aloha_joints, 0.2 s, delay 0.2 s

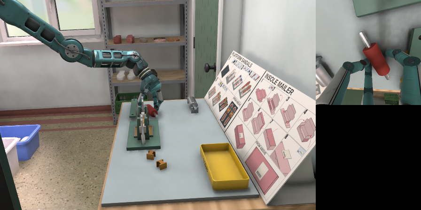R joints -24 40 41 -42 -59 -100, 628 178 938, 15 6 -99, -78 61 -8, 28, tips 0 -4 152, 49 28 152, -6 3 153. Torso joints 835. Base. Camera 650 -986 1413, -1 93 -37, 100 -1 -4
[-0.427, 0.705, 0.721, -0.737, -1.025, -1.739, 0.19, 0.000, -0.004, 0.152, 0.049, 0.028, 0.152, -0.006, 0.003, 0.153, 0.835, 0.000, 0.000, 0.000]

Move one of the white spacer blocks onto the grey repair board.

[-0.417, 0.645, 1.040, -0.654, -1.218, -1.930, 0.37, 0.000, 0.021, 0.134, 0.045, 0.026, 0.152, 0.027, -0.016, 0.123, 0.835, 0.000, 0.000, 0.000]
